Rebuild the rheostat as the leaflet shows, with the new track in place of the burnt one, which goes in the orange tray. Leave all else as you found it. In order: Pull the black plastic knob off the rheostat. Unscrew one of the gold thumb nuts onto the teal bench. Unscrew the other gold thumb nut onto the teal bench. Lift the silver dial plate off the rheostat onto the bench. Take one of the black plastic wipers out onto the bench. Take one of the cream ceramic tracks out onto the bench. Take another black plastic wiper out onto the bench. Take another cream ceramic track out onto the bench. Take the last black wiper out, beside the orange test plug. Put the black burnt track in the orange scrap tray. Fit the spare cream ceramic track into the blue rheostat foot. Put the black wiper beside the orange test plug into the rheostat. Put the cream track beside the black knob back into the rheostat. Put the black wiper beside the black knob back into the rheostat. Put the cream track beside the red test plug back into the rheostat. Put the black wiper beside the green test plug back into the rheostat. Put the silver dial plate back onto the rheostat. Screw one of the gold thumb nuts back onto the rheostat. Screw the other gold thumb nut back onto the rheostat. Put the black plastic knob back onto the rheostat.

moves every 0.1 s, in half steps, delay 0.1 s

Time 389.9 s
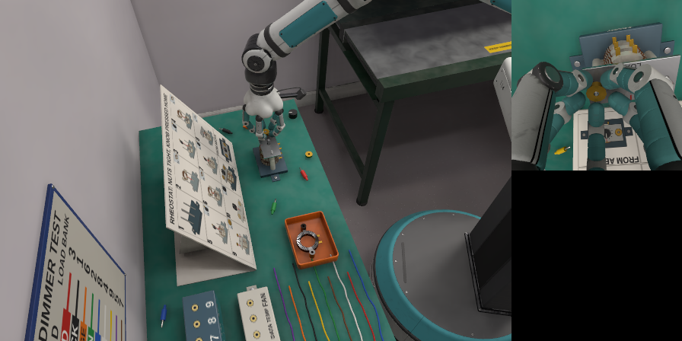C552 R494700438500600500429500430025t500480646i519494647m512517646r488516647l481494646e576579419

R501498502500398500500
R503498500500398500500
R503498500500398500500m501500501
R503498500500398500500
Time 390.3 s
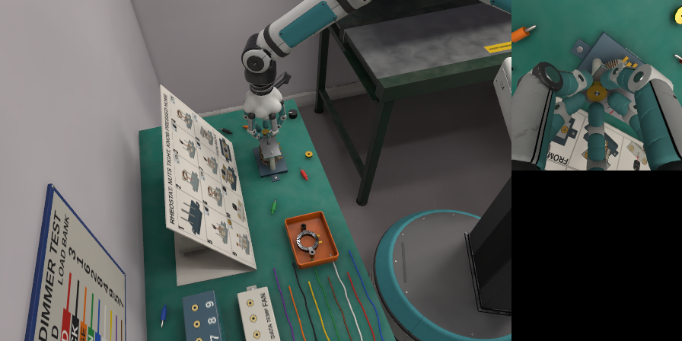C552 R494700438500600500499500400025t500480646i519494647m511517646r488516647l481494646e576579419

R501498502498398501500
R501498502498396501500
R503498500500396500500
R503498500500404500500
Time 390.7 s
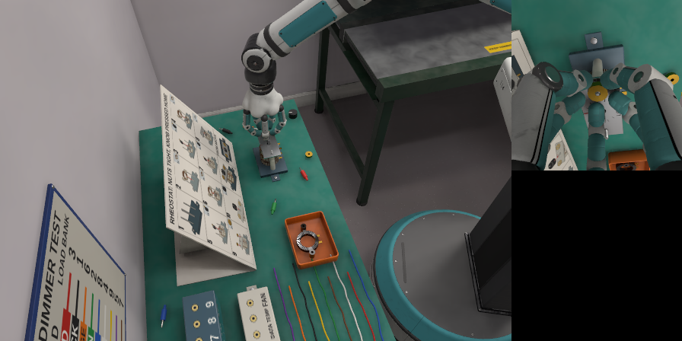C552 R494699438500600500570500429025t500480646i519494647m512517647r488516647l481494646e576579419

R503498500500442500500r500501500
R503498503501480502500
hold
R503498500
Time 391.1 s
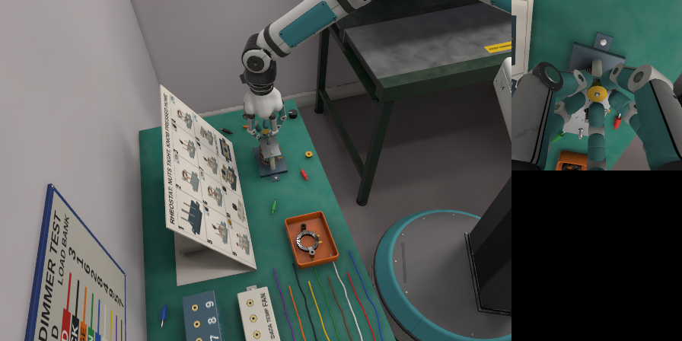C552 R494700438500600500591500458025t500480646i519494647m512517647r488516647l481494646e576579419

Rt500501500i498501500m498498500r501499500l501501500
R501502502t500505500i495502500m497495500r503496500l504502500
R501506502m496495499
R503504500500502500500t500505500i495502500m496495499r503496500l505501500
R503500500498510501500t500499500i499500500m499499499r501499500l505501500
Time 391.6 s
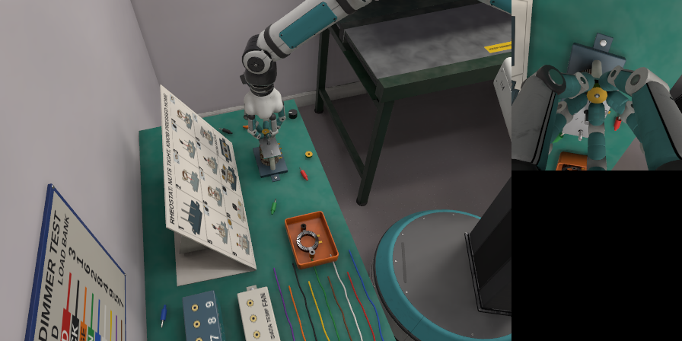C552 R494700438500600500591500458019t500483647i516495647m510514647r490514647l483495647e576579419

R503500500498544501500t500503498i495501497m497495497r503496497l504501497
R501500502500582500500t500507496i490504494m493491494r506492494l509503494
R501500502500600500500t500512494i485506490m490487491r508487491l514504491
R501500502500604500500i485507491m490487491
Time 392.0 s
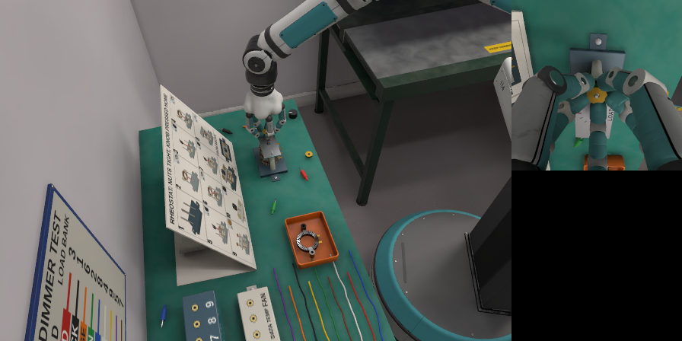C552 R494700438500600500572500431016t500483646i515494647m510513647r492514646l485496646e576579419

R501498502500602500500r506486492
R500498500500602500500l514503492
R500498500500604500500r505486492
R501498502500604500500i486507491
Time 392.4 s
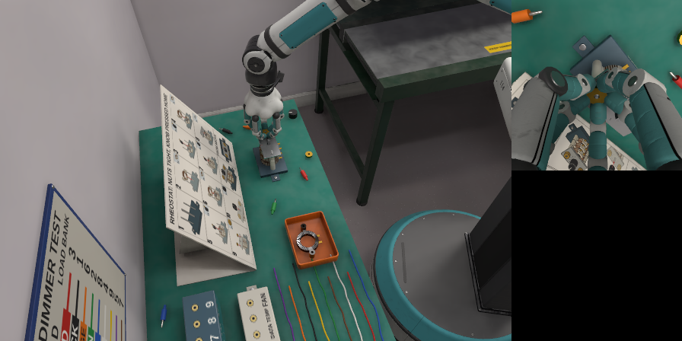C552 R494701438500600500503500400015t500484646i514494646m509512646r492513646l485496646e576580419

R501498502500602500500
R501498502500602500500
R501498502500604500500i487509491m490489492r505486492l514502492
R501498502500604500500
